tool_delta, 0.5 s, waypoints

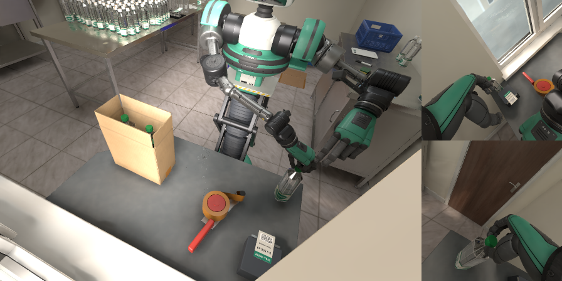R 380 578 449, 17 98 -5, 90 -17 -40, 21, tips 16 29 124, 23 63 125, 7 66 125, -9 40 61, -21 40 55. L 343 388 352, -15 99 -6, 60 14 79, 54, tips 15 -12 124, 24 -82 125, 6 -81 125, -10 -40 66, -22 -39 59. Base. Camera 792, 6 72 70, 100 -8 0

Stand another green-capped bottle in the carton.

R485464430500500500485t503534485i498483494m498481491r499501496l500502496 L501500499500501500501t500500500i500500500m500500500r500500500l500500499 B500500500
